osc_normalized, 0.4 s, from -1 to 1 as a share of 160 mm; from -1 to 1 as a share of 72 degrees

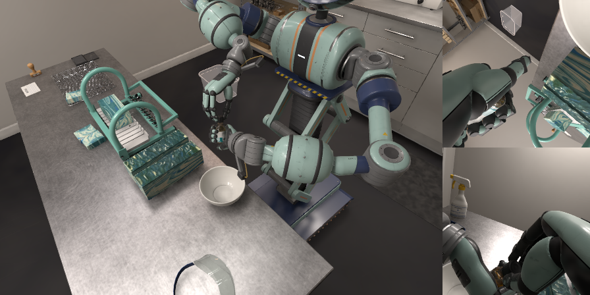R 524 33 247, 30 30 -91, 95 -4 30, 15, tips 15 28 124, 20 60 126, 4 57 125, -12 52 122. L 579 6 179, 59 -80 -8, 76 52 39, 0, tips 69 -93 80, 22 -34 69, 5 -33 68, -12 -31 64. Camera 868 562 775, -37 -58 -73, -79 60 -7

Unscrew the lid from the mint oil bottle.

[0.002, 0.010, 0.012, -0.136, -0.142, 0.416, 1.00, -0.007, -0.002, 0.000, 0.000, 0.000, 0.000, 0.000, 0.000, 0.000, 0.000, 0.000, 0.000, 0.000, 0.000, 0.000, 0.000, 0.000, 0.000, 1.00, 0.000, 0.000, 0.000, 0.006, -0.009, -0.039, 0.000, -0.014, -0.045, -0.001, -0.001, -0.038]
